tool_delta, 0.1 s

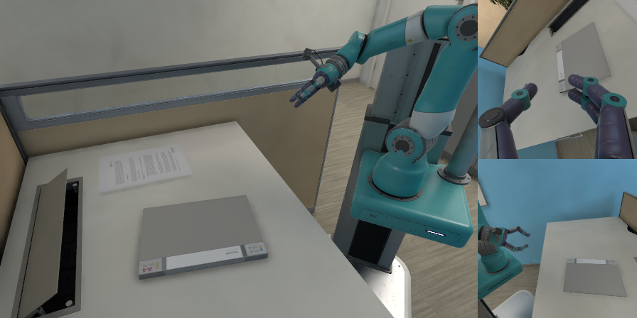R 159 344 768, -75 45 -49, -13 63 77, 33, tips 0 -29 122, 10 18 123, -10 18 123. Camera 657, 1 57 82, 100 -1 0

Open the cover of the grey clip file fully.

R481499523492496517486t500512500i500496500m500496500
